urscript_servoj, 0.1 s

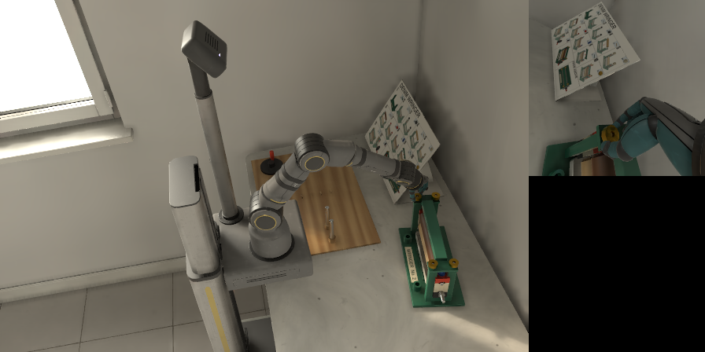R joints 10 28 11 98 36 29 -64, 564 63 938, 0 0 -100, 82 57 0, 14, tips 13 20 104, 12 57 106, 6 36 62. Torso joints 540. Base. Camera 38 -1185 2283, 2 74 -67, 98 -13 -12
servoj([0.1759, 0.4880, 0.1899, 1.7049, 0.6202, 0.5010, -1.1227])
rq_move(211)
set_thumb([0.013, 0.020, 0.104])
set_index([0.012, 0.057, 0.106])
set_middle([0.006, 0.036, 0.062])
set_torso([0.540])
set_base([0.000, 0.000, 0.0000])

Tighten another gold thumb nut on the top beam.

servoj([0.1775, 0.4878, 0.1901, 1.7057, 0.6206, 0.5018, -1.1245])
rq_move(255)
set_thumb([0.016, 0.051, 0.091])
set_index([0.019, 0.025, 0.089])
set_middle([0.006, 0.036, 0.060])
set_base([0.000, 0.000, 0.0002])
